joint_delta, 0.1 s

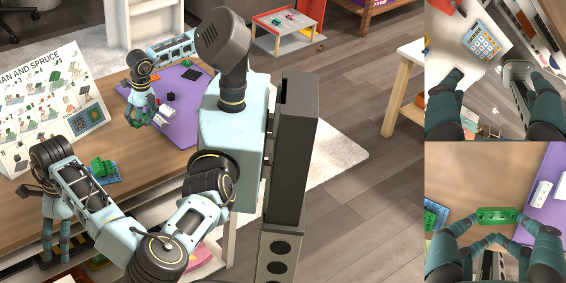R joints 80 88 -90 126 -96 83 -19, 362 -343 99, -1 0 -100, -53 -85 1, 56, tips 19 -33 130, 19 39 131, -19 5 125, -19 -5 125. L joints 151 77 -130 120 111 -102 131, 369 323 287, 0 0 -100, 0 -100 0, 112, tips 19 66 131, 19 -66 131, -19 -66 131, -19 66 131. Torso joints 643. Base. Camera -25 1112 1231, 8 -77 -63, -99 -13 3

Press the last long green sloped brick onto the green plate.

R502405504491492510406485t500532489i500449479m500477484r500524484 L500501500500500500500500 B500500500
